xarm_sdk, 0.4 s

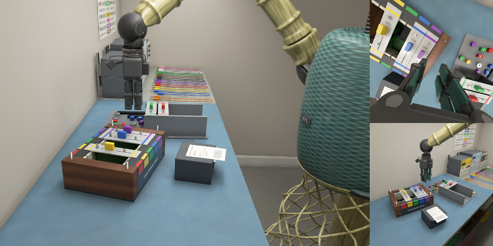R 760 -66 185, 0 0 -100, -5 -100 0, 30. Base. Camera 708 902 511, -11 -92 -38, -99 10 4
arm.set_servo_cartesian([760.0, -66.4, 184.8, -179.7, -0.1, -3.1])
arm.set_gripper_position(231)
base.move(0.0, 0.0, 0.0)

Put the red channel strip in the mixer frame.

arm.set_servo_cartesian([726.6, -128.8, 183.7, -180.0, -0.2, 26.0])
